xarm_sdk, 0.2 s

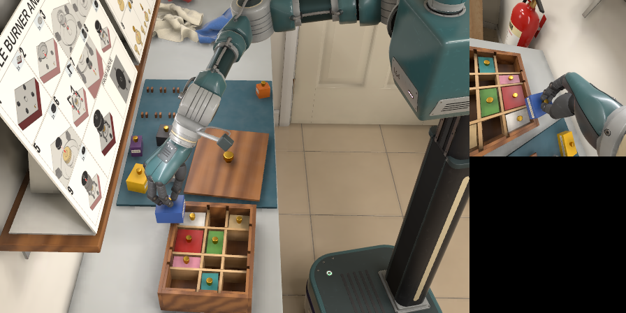R 640 81 136, 2 2 -100, 84 54 3, 4, tips 15 37 124, 24 54 125, 7 59 125, -10 40 61, -20 37 57. Base. Camera 647 893 1043, -13 -70 -70, -98 19 0
arm.set_servo_cartesian([639.5, 80.7, 136.4, 178.4, 0.0, 122.7])
arm.set_gripper_position(35)
arm.move_thumb(14.9, 37.5, 124.3)
arm.move_index(24.2, 54.1, 125.2)
arm.move_middle(6.7, 58.8, 125.5)
arm.move_ring(-9.5, 40.1, 60.8)
arm.move_little(-19.8, 37.3, 56.6)
base.move(0.0, 0.0, 0.0)

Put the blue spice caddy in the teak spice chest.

arm.set_servo_cartesian([637.0, 138.0, 139.9, 178.4, -0.1, 121.9])
arm.set_gripper_position(0)
arm.move_thumb(15.8, 47.3, 121.1)
arm.move_index(22.4, 50.8, 124.3)
arm.move_middle(6.4, 53.5, 123.4)
arm.move_ring(-9.7, 40.2, 60.4)
arm.move_little(-19.2, 37.2, 56.9)
base.move(0.0, 0.1, 0.0)
